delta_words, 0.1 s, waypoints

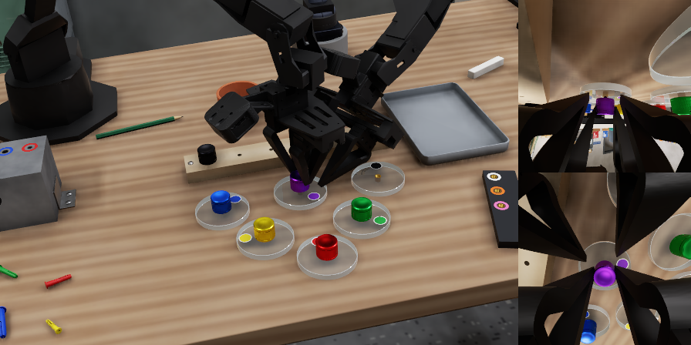R 8 505 708, 0 100 0, 55 0 -83, 23. L 27 515 725, -62 59 -52, 64 0 -77, 36. Camera 1258, -5 57 82, 100 9 0

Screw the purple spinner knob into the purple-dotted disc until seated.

R left 1 cw 47 close 5 L right 0 tipaway 0 open 1
